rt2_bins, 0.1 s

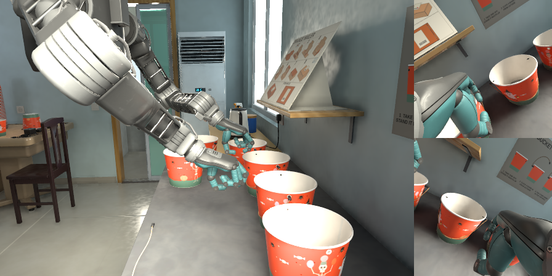R 433 -139 148, 25 9 -96, 97 -9 24, 11, tips 18 28 107, 18 66 108, 7 43 74, -10 40 66. L 461 87 185, 17 -8 -98, -98 7 -17, 12, tips 17 -28 107, 17 -66 108, 6 -43 74, -10 -40 66. Base. Camera 439 -857 453, -9 97 -21, 100 9 -2

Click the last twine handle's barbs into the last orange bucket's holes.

0 108 131 121 125 133 134 224 128 128 128 128 128 128 128 128 128 128 128 128 110 134 129 133 136 118 224 128 128 128 128 128 128 128 128 128 128 128 128 128 128 128
